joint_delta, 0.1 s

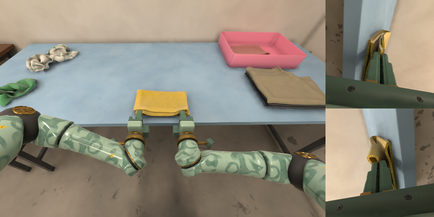R joints 52 29 -88 113 -6 -102 34, 525 -84 33, 98 0 -20, -20 -1 -98, 3. L joints 79 24 -120 113 20 -121 68, 528 98 31, 98 2 -19, 19 -1 98, 3. Torso joints 256. Base. Head 0 50. Camera 178 0 486, 64 0 -77, 0 -100 0

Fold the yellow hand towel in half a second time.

R485504502520495482498497 L485506508518499476500501 B500500500
